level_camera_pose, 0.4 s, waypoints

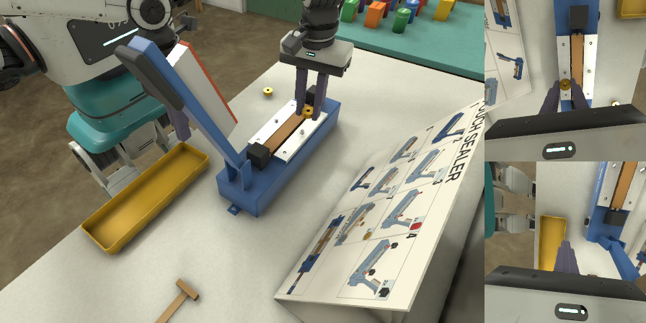R -150 430 463, 0 100 0, 79 0 -61, 0. L 120 452 540, 0 100 -1, -85 1 53, 28. Camera 1385, -5 75 66, 100 6 0
R462607366500600500579500439000 L530613385500600499415501553028

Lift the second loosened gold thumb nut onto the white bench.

L541610400500600500471500596000
